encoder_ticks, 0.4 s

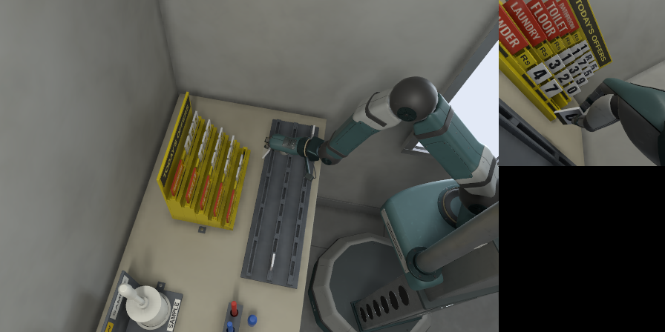R joints -49 46 120 -53 -18, 444 447 90, 47 26 -84, 37 81 46, 0, tips 15 37 124, 17 53 126, 6 45 63. Torso joints 703. Base. Camera -200 691 1245, 45 -13 -88, -22 -98 3
1491,2573,3418,1443,1843,0,15,37,124,17,53,126,6,45,63,703,0,0,2048

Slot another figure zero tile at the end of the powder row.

1475,2660,3303,1410,1890,0,16,48,121,18,42,122,6,45,63,703,0,0,2048
